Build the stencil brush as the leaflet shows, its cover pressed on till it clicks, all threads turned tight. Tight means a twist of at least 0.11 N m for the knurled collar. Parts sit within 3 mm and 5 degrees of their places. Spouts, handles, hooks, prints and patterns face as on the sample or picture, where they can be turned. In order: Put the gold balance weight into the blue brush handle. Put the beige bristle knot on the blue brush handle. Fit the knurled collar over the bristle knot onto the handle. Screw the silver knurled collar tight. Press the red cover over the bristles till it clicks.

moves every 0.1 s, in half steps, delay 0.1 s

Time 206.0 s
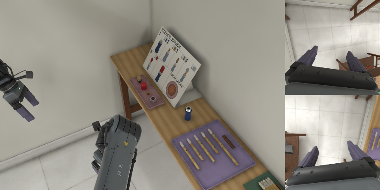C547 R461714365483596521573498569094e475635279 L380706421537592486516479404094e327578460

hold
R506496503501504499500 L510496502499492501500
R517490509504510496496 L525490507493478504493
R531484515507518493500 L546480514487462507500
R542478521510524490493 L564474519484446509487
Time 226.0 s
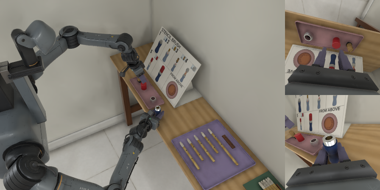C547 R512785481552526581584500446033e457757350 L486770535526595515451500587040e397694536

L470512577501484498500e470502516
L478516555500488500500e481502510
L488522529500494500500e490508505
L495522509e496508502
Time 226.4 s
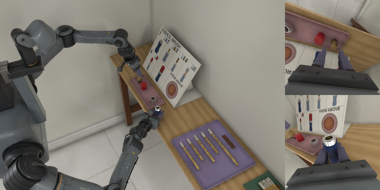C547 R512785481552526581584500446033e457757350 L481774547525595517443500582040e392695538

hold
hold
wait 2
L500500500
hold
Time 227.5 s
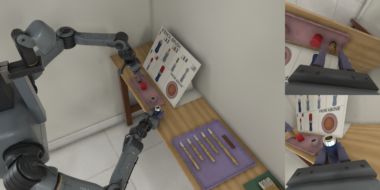C547 R512785481552526581584500446033e457757350 L482780548525595517443500582040e393698538

L502536504
L502526501
L501512498
hold
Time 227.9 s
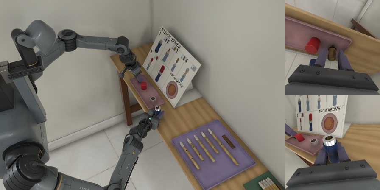C547 R512785481552526581584500446033e457757350 L482786548525595517443500582037e394701537

hold
L500500500500500500479
hold
hold
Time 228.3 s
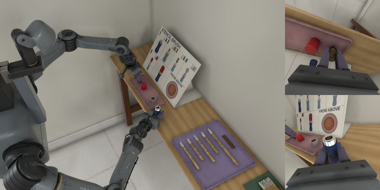C547 R512785481552526581584500446033e457757350 L482786548525595517443500582021e394701537

hold
hold
hold
L500484500500500500496
L498466499
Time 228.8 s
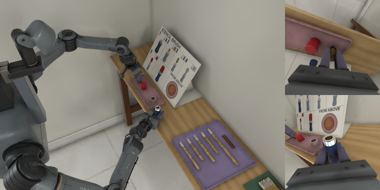C547 R512785481552526581584500446033e457757350 L482784548525595517443500582019e394700537

L502448491
L510438477500504500500
Re500500500 L519448448500510500500e518472492
L530464420499516502500e530478484
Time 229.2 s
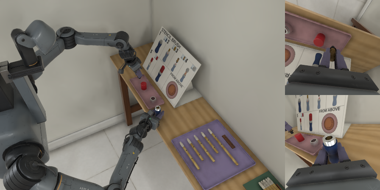C547 R512785481552526581584500446033e457757350 L484773542526595516446500584019e395695537

L534476407499520502500e541486477
L535482406499520502500
L534482407500518500500
L535480406500518500500
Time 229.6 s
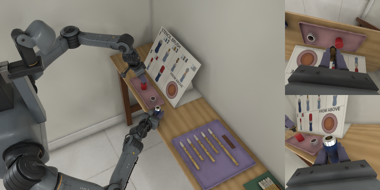C547 R512785481552526581584500446033e457757350 L492768522528595512459500591019e403693532

L535482406500520500500e547482464
L535482406500520500500e544468462
L534482407500520500500e544470459
L534482407500518500500
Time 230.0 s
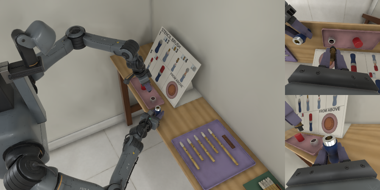C547 R512785481552526581584500446033e457757350 L500764501529595508474500596019e413688523

L534484407500518500500
L532484409498518499500
L529488422498516499500
L524496436500514500500
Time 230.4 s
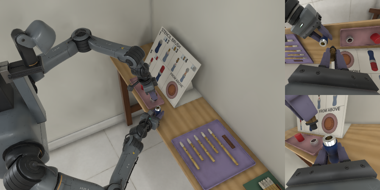C547 R512785481552526581584500446033e457757350 L507760482530595504486500599019e422687513

L513510461500508500500
L505518483
L501514498
hold
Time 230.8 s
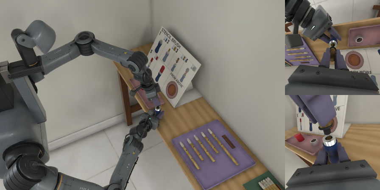C547 R512785481552526581584500446033e457757350 L509763476530595503490500599019e425688510

L500502500
hold
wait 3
L497502500
L496506499
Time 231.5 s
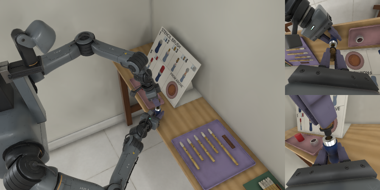C547 R512785481552526581584500446033e457757350 L509763476530595503490500599019e425688510

L498510499
L500512500
L500512500
L498512499500502500500
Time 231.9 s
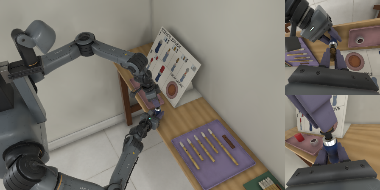C547 R512785481552526581584500446033e457757350 L509765476530595503490500599019e425690510

L498512499
L500512500e501500498
L500510500e501498498
L500506500
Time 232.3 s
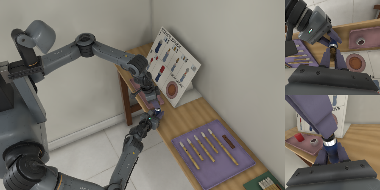C547 R512785481552526581584500446033e457757350 L509768476530595503491500600019e425690510

hold
hold
L500502500500500500523
hold
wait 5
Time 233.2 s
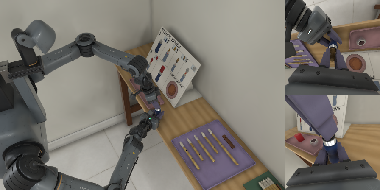C547 R512785481552526581584500446033e457757350 L508768476531595503491500600019e425690510

hold
hold
hold
hold
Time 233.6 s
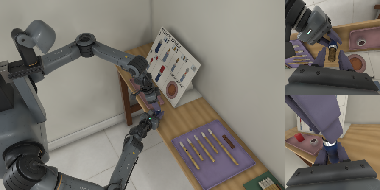C547 R512785481552526581584500446033e457757350 L509769476531595503491500600042e425690510

L498486499
L499468502
L495452517499496504500
L491446537498492511505e497452495
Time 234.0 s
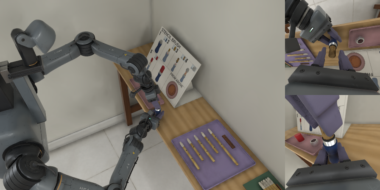C547 R512785481552526581584500446033e457757350 L508762477529596503490500599042e424687511

L487462566496488520500e496440489
L483488592495482527508e503450479
L480508605494480532500e515468465
L481514603495480530504e527488451
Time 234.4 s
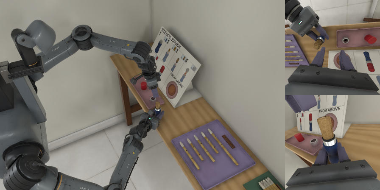C547 R512785481552526581584500446033e457757350 L505759496511599501478501597050e425677506

L486542573497486521500e529524461
L492578536498492511500e523550480
L494594513
L497586503
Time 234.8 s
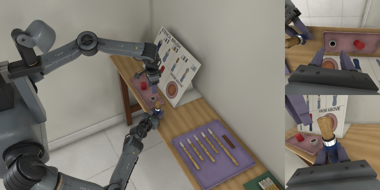C547 R512785481552526581584500446033e457757350 L503775507500600499470500595051e430685501

L500564500
L500542500
L500522500
hold
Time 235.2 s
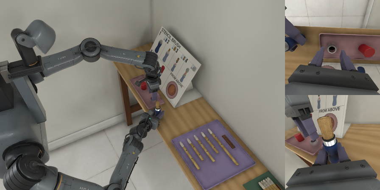C547 R512785481552526581584500446033e457757350 L503783507500600500470500595051e431691500

hold
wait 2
L500510500500500500497
L500522500500500500496
L498530499
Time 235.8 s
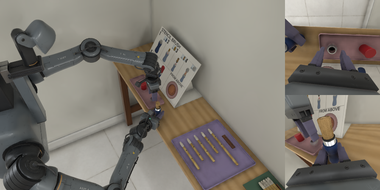C547 R512785481552526581584500446033e457757350 L503784507500600500470500595051e432693500

L500532497
L500528497
L498520499
L500510500
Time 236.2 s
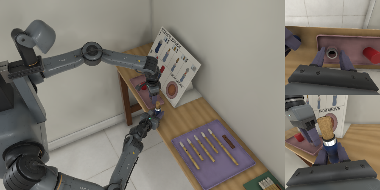C547 R512785481552526581584500446033e457757350 L503790506500600500470500596047e432697499

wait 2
L500500500500500500460
L500500500500500500460
L498500499500500500460
hold
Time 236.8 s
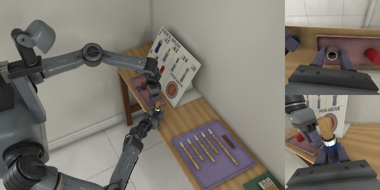C547 R512785481552526581584500446033e457757350 L503791506500600500470500596047e432697499

hold
L500500500500500500464
hold
hold
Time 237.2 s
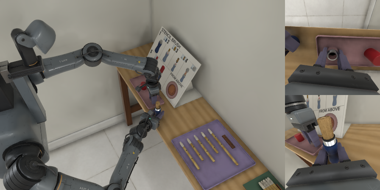C547 R512785481552526581584500446033e457757350 L503791506500600500470500596035e432697499

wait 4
L500484500
L500466497
L501444493500498500500
L503430481502494501500
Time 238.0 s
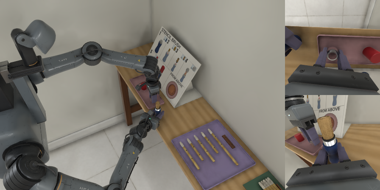C547 R512785481552526581584500446033e457757350 L503786506500600500470500595035e431693500

L508420464502490501500e501448490
L508418448499486502500e503450481
L509418441499484502500e505454473
L512420438500484500500e508452464
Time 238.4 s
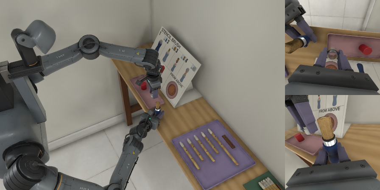C547 R512785481552526581584500446033e457757350 L504768497500600500462500592035e432682496

L513420440500484500500e507442453
L512420441500482500500e506444447
L509424444500484500500e505454449
L508434448499486502500e502466452
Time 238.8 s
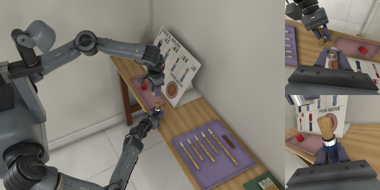C547 R512785481552526581584500446033e457757350 L507751484500600500450500587035e433670486

L507466461499488502500e505482461
L507500471500492500500e507500477
L503528487
L501544496
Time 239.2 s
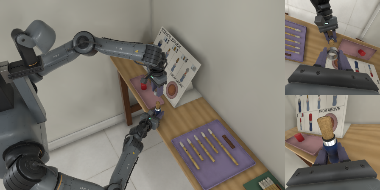C547 R512785481552526581584500446033e457757350 L509745476500600500444500583035e434669481

L500550500
L500548500
L498540499
L497530500
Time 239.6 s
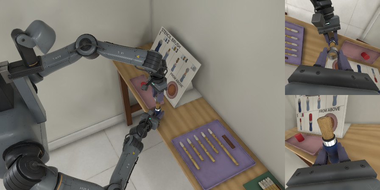C547 R512785481552526581584500446033e457757350 L509756476500600500444500583035e435675483

L500516500
hold
L500500500
hold
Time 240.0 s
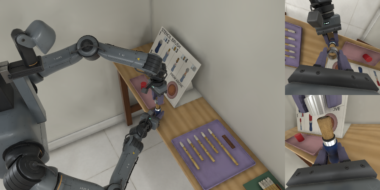C547 R512785481552526581584500446033e457757350 L509759476500600500444500583035e435676484

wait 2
L498514499
L498528499
L498542499
L500546500
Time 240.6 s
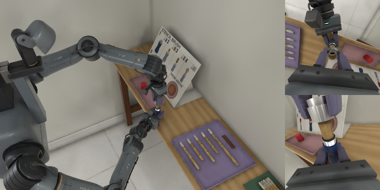C547 R512785481552526581584500446033e457757350 L509763476500600500444500583035e436679484

L500540500
L500530500
L498522499
L500516500
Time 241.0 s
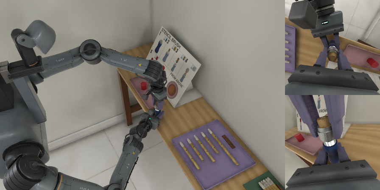C547 R512785481552526581584500446033e457757350 L509771476500600500444500583035e436683485

L500508500
hold
hold
L500504500500532500500
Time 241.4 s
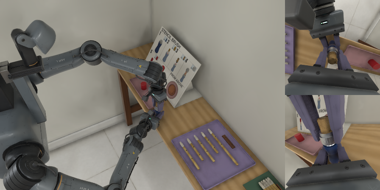C547 R512785481552526581584500446033e457757350 L509772476500600500444500583035e437684485

L500504500500568500500
L498504499500592500500
L498504499500606500500e498492499
L498504499500614500500e500500500
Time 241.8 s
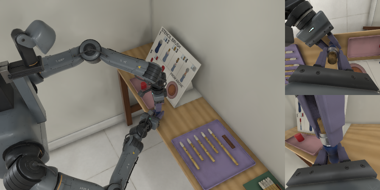C547 R512785481552526581584500446033e457757350 L509772476500600500504500600035e436681485

L498504499500614500500e500500500
L498504499500614500500e501502498
L498504499500614500500e501504498
L500504497500614500500e500502500
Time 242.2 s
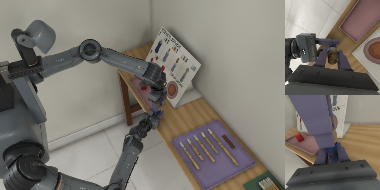C547 R512785481552526581584500446033e457757350 L509772476500600500578500563035e436681485

L500504497500614500500e500502500
L500504497500616500500e500502500
L498504499500614500500e500500500
L498504499500614500500e500504503
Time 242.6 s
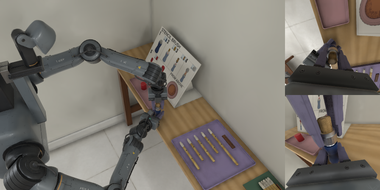C547 R512785481552526581584500446033e457757350 L509772476500600500598500483035e436681484

L498504499500614500500e500504503
L498504499500614500500e499496502
L497504497500614500500e499496502
L497504497500614500500e499502504
